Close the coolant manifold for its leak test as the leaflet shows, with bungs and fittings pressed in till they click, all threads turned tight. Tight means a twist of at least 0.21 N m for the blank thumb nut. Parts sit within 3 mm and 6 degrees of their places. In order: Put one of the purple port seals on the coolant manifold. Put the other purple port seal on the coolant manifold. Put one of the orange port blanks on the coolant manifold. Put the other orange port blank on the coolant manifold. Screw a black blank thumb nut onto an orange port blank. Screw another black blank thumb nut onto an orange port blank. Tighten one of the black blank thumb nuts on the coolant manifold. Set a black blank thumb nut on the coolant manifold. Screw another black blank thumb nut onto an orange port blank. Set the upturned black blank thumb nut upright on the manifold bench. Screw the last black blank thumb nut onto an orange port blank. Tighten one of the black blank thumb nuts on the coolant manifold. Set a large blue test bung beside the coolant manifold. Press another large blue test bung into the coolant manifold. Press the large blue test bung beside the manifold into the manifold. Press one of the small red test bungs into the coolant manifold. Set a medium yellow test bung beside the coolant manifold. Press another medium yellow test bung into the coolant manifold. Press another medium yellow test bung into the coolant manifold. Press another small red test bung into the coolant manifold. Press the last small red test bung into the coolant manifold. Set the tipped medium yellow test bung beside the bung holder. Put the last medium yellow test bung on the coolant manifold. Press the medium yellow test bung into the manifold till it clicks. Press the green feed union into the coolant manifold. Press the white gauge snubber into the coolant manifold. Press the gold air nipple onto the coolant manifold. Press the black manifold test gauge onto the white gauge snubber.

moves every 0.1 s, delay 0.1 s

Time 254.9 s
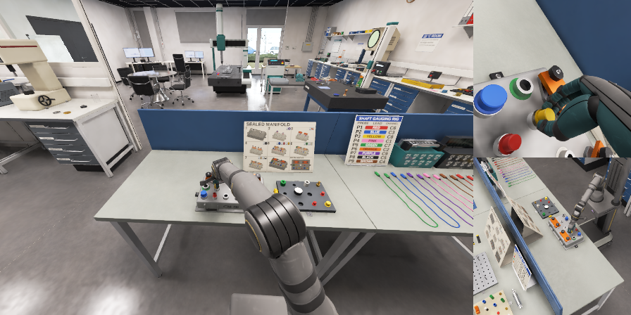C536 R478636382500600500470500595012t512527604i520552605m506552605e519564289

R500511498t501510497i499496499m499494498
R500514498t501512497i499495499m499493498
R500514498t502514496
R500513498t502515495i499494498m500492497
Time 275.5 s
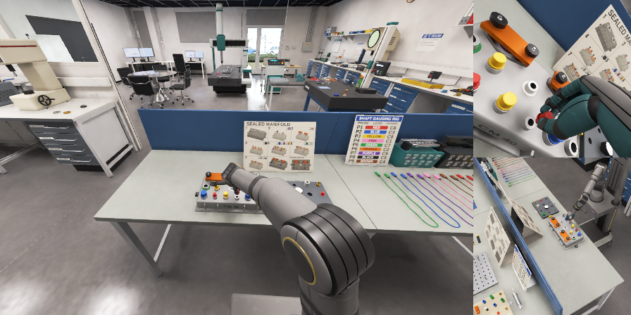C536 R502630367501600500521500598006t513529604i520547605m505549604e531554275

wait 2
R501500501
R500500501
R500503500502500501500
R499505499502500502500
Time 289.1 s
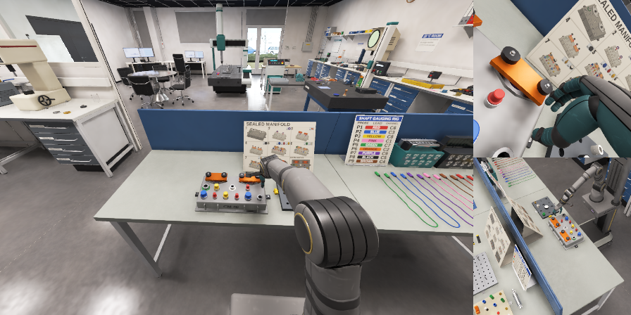C536 R535630382501600501511499599037t513514604i520564605m505564605e539555282

R543539523499488500500
R527535520500491500500
R513522512
R506511506
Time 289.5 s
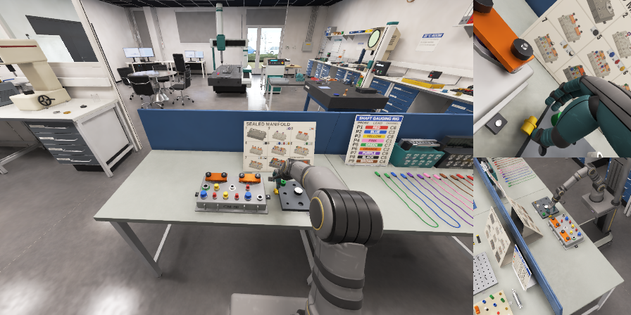C536 R552640388500600500498500600038t513513604i520564605m505565605e549560291

hold
hold
hold
R500500500
hold
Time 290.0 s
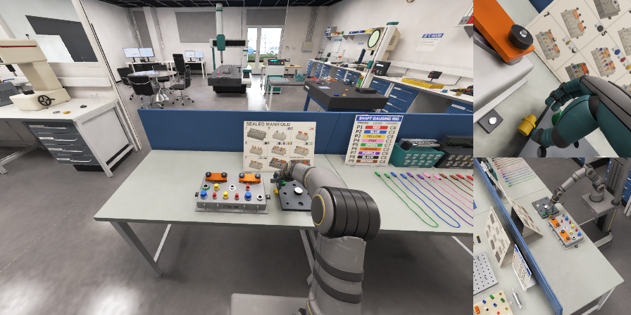C536 R553643390500600500496500600038t513513604i520564605m505565605e551562293

R499500500
hold
R499500500
hold
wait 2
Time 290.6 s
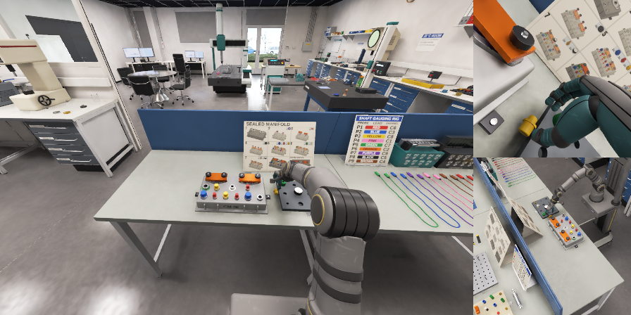C536 R553643390500600500496500600038t513513604i520564605m505565605e550562293

Ri500502500m500499500
Rt500495501i499508501m499491496
Rt500486501i496516501m499479483
Rt500480499i494519499m500474466
Rt500482498i495516497m500484468
Ri496509498m501493479
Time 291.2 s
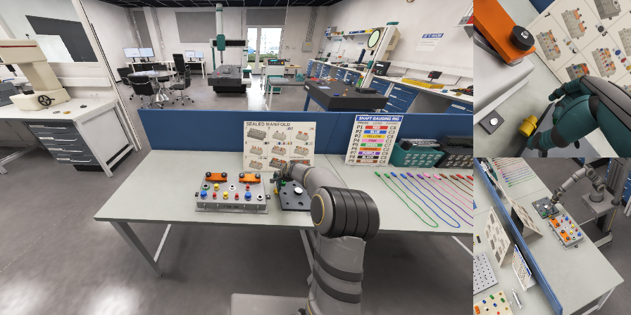C536 R553643390500600500496500600048t513501605i516580606m504543587e550562293

Rm501499490
Ri499501500m500499494
Rt500499500m500500496
hold
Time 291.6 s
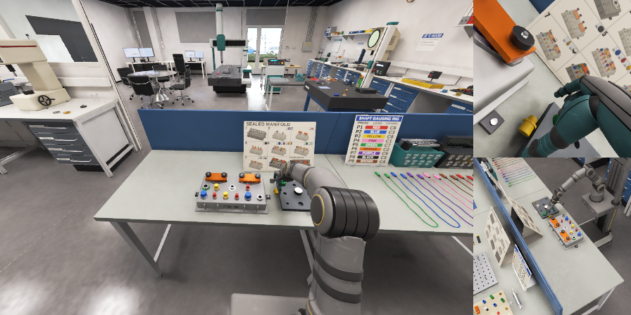C536 R553643390500600500496500600060t513490603i513589604m505537564e550562293

Rt500509501i500495501
R500500500501500500500t500505501
R500501499502501500500t500505501i500495501
R500502499t500505500i500493500
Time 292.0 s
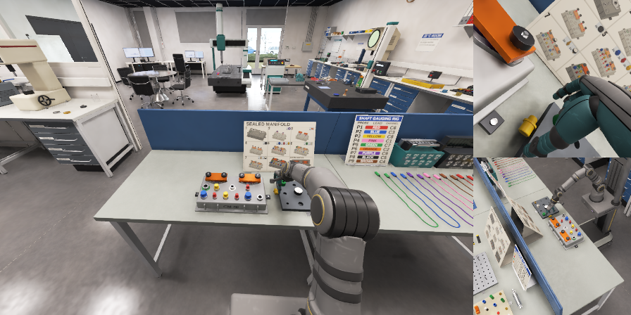C536 R553643389500600501496499600052t513495604i513584605m505537562e550562293

R501503499502501500500i500493500
R501504500502501500500t500504500i500494500
R501505500t500505500i500494500
R500506500502501500500t500505500i500494500
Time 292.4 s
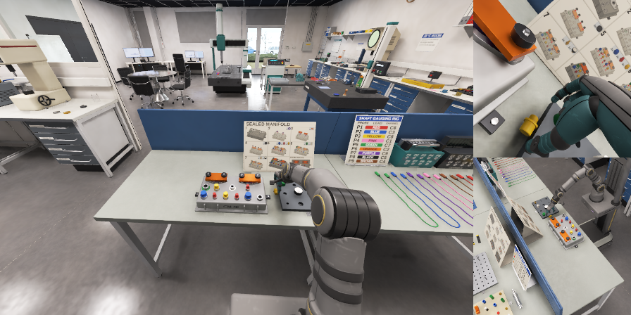C536 R553644389500600503497497600042t513501605i513575605m505537562e550562293

R500507499502500500500t500505500i500494500
R500508499502500500500t500504500i500494500
R500509499502501500500t500504500i500494500
R500510500502501501500i500495500
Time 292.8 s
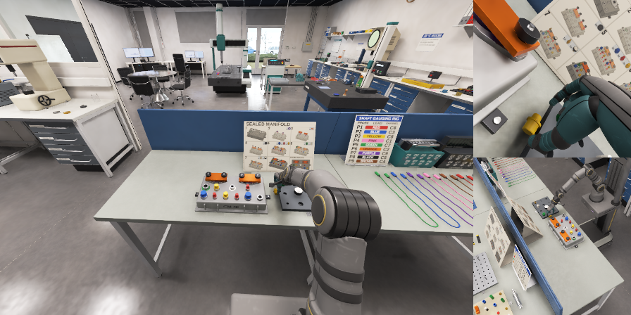C536 R553647389501600505497495600033t513507604i513568605m505537562e551562293

R501511500502501501500t500503500i500495500
R501511500t500504500i500495500
R501511500t500504500i500496500
R500511500t500505500i500496500
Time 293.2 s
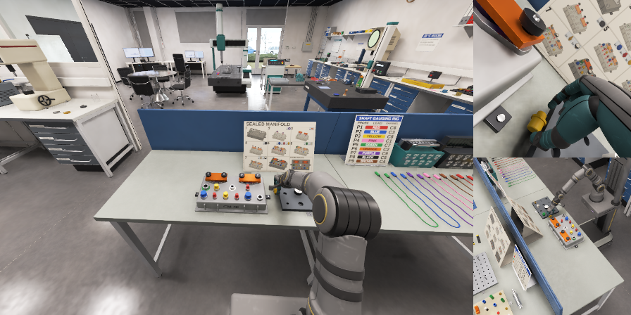C536 R553650389500600507498493600027t513510604i513562605m505537562e552563294

R500510500t500505500i500496500
R500509500t500505500i500496500
R501506500t500505500i500496500
R501504500t500505500i500496500
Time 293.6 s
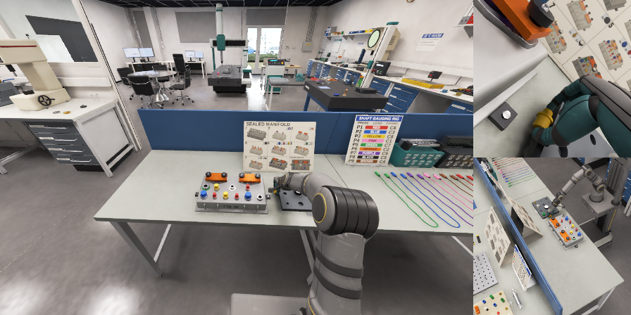C536 R553653389500600507498493600019t513516605i513558605m505537562e552564295

R501502500t500505500i500496500
Rt500502500i500498500
Rt500506499i500494498m500500499
Rt500510498i501489497m500500497
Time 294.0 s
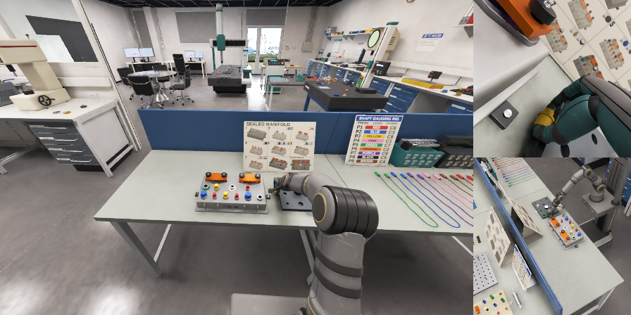C536 R553654389500600507498493600016t513518605i513557605m505537562e553564296

Rt501512497i502488496
Rt501513497i502487497m500500497
Rm500500497
hold
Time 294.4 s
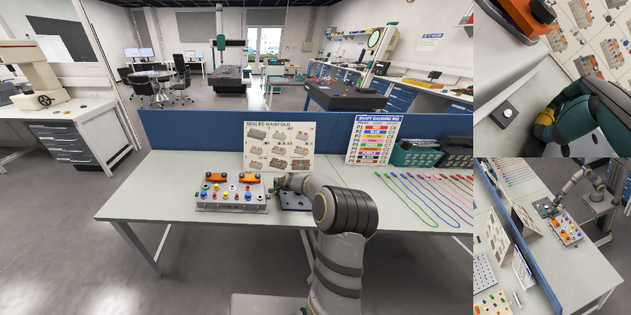C536 R553654389500600507498493600014t513519604i513556605m505537559e553564296

Rm500500497
hold
R500499500
R500496500m500500498
R500493500
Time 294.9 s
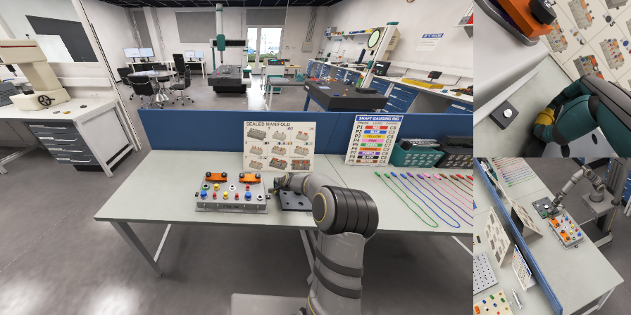C536 R553654389500600507498493600014t513519604i513556605m505537555e553564296

R501488500
R501484500i502487496m500501499
R501478500500504500500
R504472499500508500500
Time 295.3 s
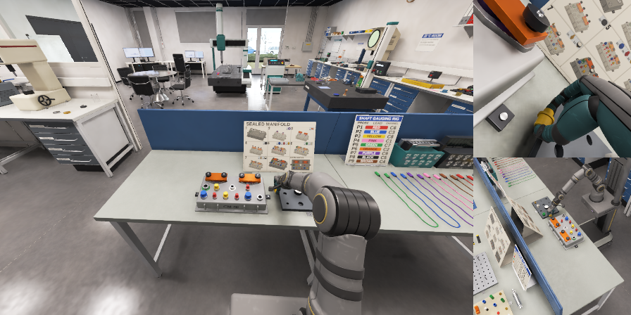C536 R553650389500600507498493600014t513519604i513556605m505537553e552563294

R519468495500517500500
R538467490500524500500
R560475483500530500500
R575484479500532500500
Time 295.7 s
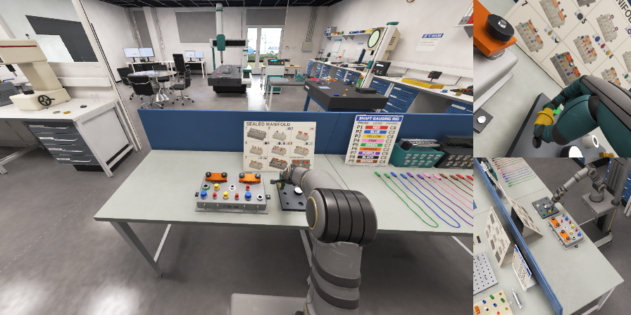C536 R560641387501600507517493598015t513519604i513556605m505538553e546560290

R585492476500533499500
R587497475500533499500
R582507477499533499500
R572517480500533499500
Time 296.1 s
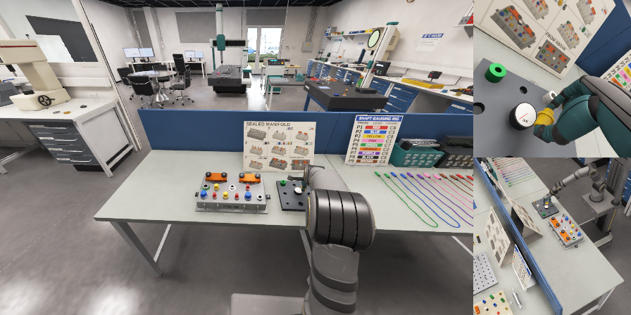C536 R589638379503600506554493584015t513519604i513556605m505538553e544559289

R551526486500528499500
R529528492500521499500
R513522496
hold
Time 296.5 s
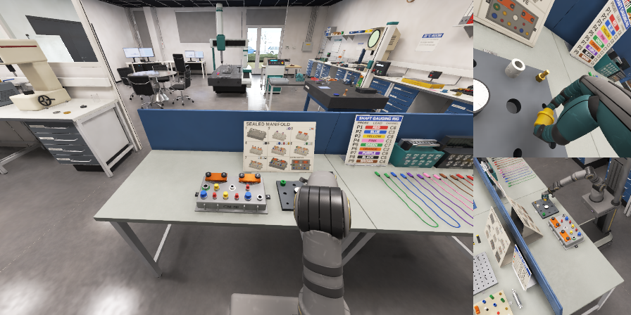C536 R601645376505600505573493568015t513519604i513556605m505538553e542563295

hold
R500501500500501500500
hold
hold
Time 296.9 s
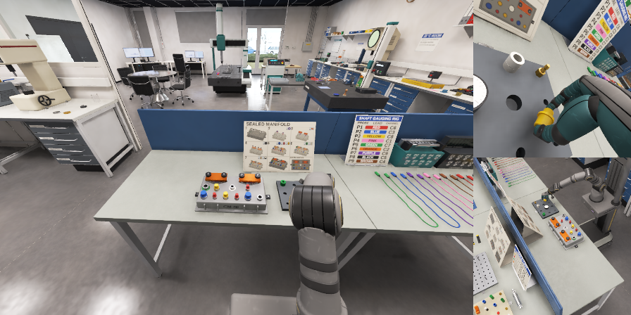C536 R602647375506600505575493566015t513519604i513556605m505538553e541565298

hold
R501503500
R501506500
R501507500
R500506500
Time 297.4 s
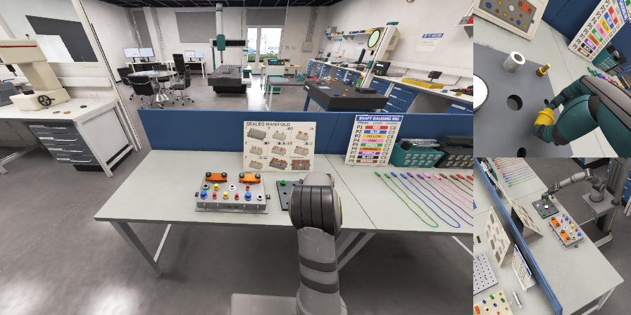C536 R602648375506600505575493565015t513519604i513556605m505538553e541566298

R500504500
hold
hold
Rt501509498i501490497
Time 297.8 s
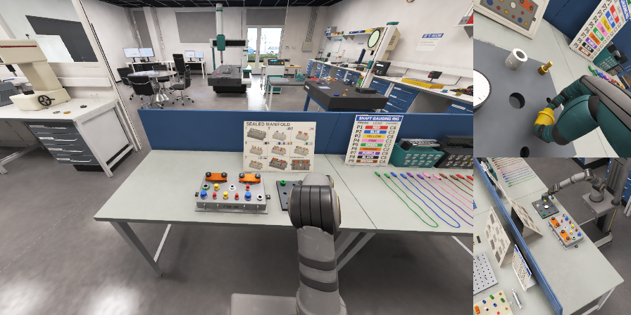C536 R602649375506600505575493565015t513519604i513556605m505538553e541566299

Rt500503499i500497499
Rt500499500i500501500
Rt500499500i500501500
Rt500498500i500502500
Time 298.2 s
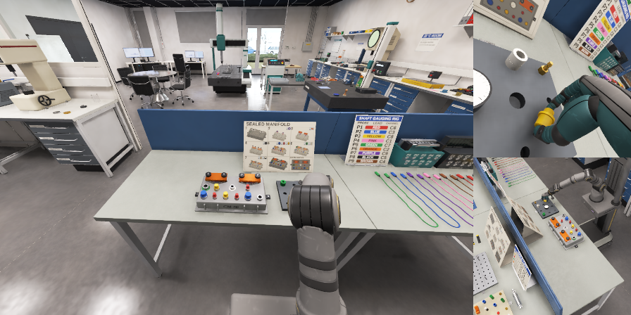C536 R602650375506600505575493565017t513518604i513557605m505538553e541566299

Rt500498500i500502500
Rt500495500i500507500m500500501
Rt500493500i500509500m500499504
Rt500495500m500500505
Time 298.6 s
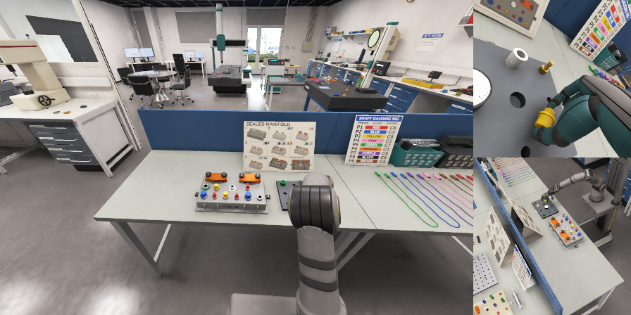C536 R602650375505600505575493565023t512514604i513562605m505538554e541566299

Rt500498500m500500505
Rm500500505
Rm500499504
hold
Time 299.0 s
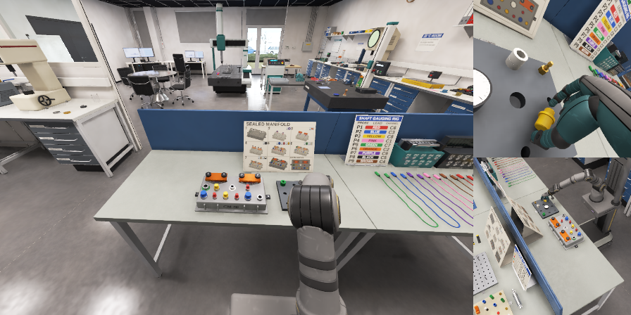C536 R602650375506600505575493565028t512511604i513567605m505537560e541566299

hold
R500500500500499500500
R500499500498496499500
R500498500496491497500
R499497500493483494500
R498496500491476491500
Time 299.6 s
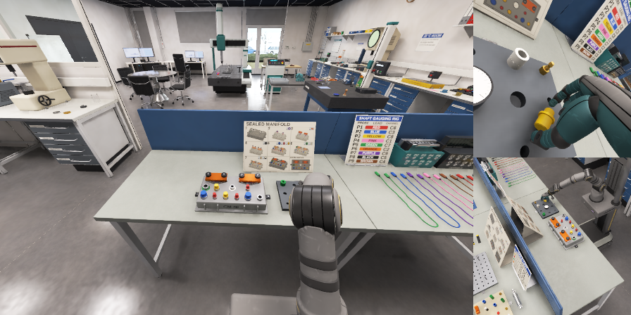C536 R602649375506600503573493568028t512511604i513567605m505536562e542566299

R497496500490469488500
R497496499490465486500
R497497499491463484500
R497497498492462483500
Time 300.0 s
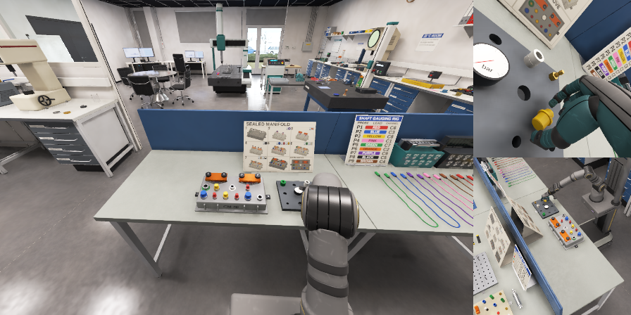C536 R601649375518598497548494587028t512511604i513567605m505536562e547563295

R496498497494461482500
R496499497496461482500
R496500496498461481500
R497501496500461481500
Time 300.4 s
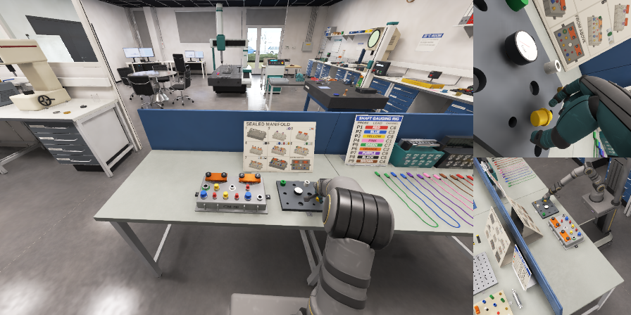C536 R601648374538593501507496600028t512511604i513567605m505536562e555560289

R497502496502461481500
R497503496504462482500
R497503496506464483500
R498503497508466485500
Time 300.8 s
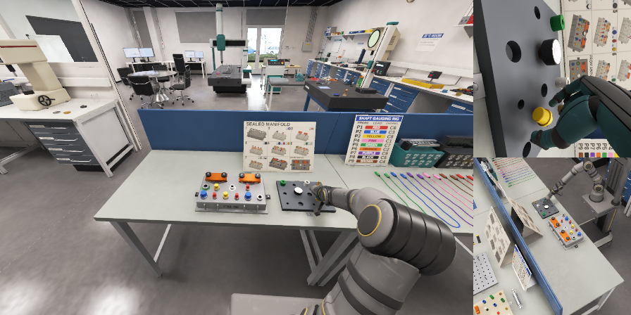C536 R600649373553581524459499591028t512511604i513568605m505536562e572561279

R499502497508472489500
R500501498506480492500
R500500499504488496500
hold
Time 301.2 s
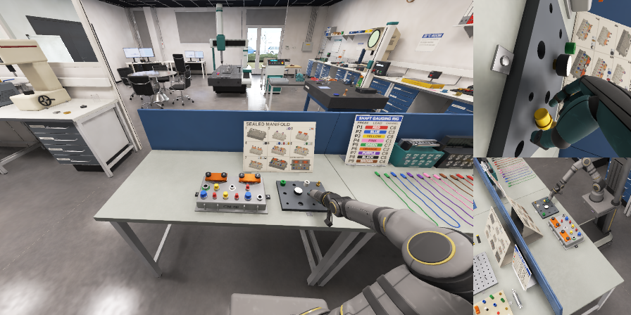C536 R600649373553572544436500577028t512511604i513568605m505536562e584566271

hold
hold
hold
R501502500500500500500t500503500i500497500
